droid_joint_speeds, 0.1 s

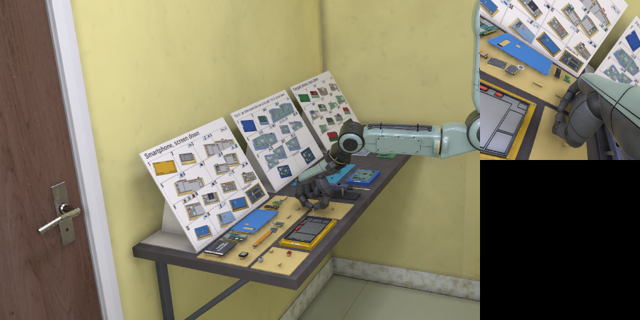R joints -15 -7 100 -17 -60 28, 526 86 9, 0 0 -100, 99 -15 0, 0, tips 22 46 129, 25 66 131, 8 53 81, -13 48 73. Torso joints 770. Base. Camera -142 1501 649, 52 -80 -29, -85 -52 -9

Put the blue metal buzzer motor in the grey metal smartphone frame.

[0.00, 0.00, 0.04, 0.01, -0.03, -0.01, 1.00, 0.000, 0.000, 0.000, 0.000, 0.000, 0.000, 0.000, 0.000, -0.012, 0.000, 0.000, -0.010, 0.000, 0.000, 0.000, 0.00]
